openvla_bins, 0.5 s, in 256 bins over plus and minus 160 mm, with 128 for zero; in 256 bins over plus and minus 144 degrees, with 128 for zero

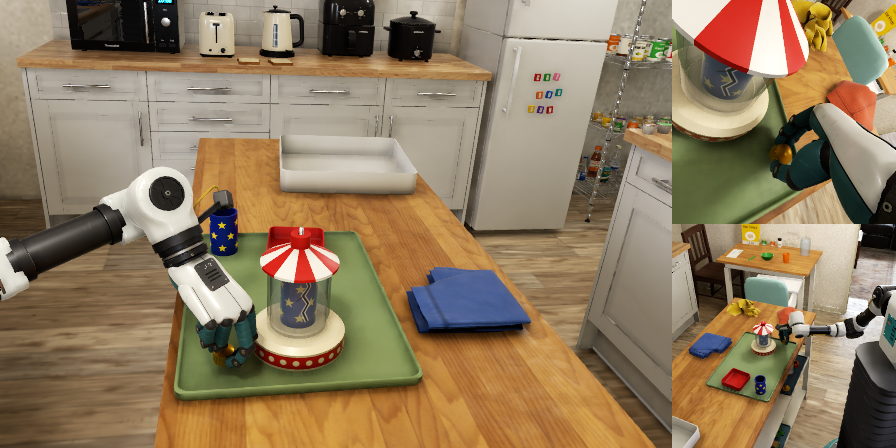R -152 171 793, -11 89 44, 84 33 -44, 20, tips 15 30 124, 23 64 125, 7 66 125, -10 43 56, -22 42 50. Base. Camera 535, 6 -91 -41

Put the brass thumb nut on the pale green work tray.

127 139 133 128 128 128 12 128 128 128 128 128 128 128 128 128 128 128 128 128 128 128 128 128 128
